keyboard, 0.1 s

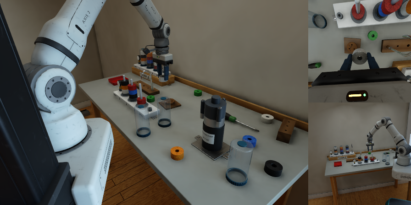R 27 315 949, 0 100 0, -55 0 83, 45. Base. Camera 465, -3 44 90, 100 6 0

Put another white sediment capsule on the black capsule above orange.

> a20 r8 w8 x5
